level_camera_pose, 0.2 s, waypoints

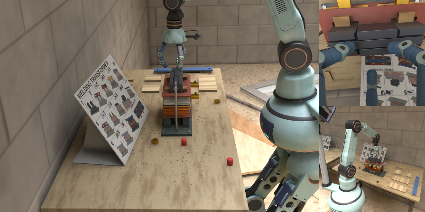R 38 569 1580, -2 100 -5, -60 -5 -80, 54, tips 0 -36 147, 30 17 147, -30 17 147. Base. Camera 802, -2 43 90, 100 4 0
R509642645498600495440495420054t500500500i500500500m500500500 B500500500

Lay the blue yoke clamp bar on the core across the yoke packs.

R513639657498600495436495423100t500478500i520512500m479512500
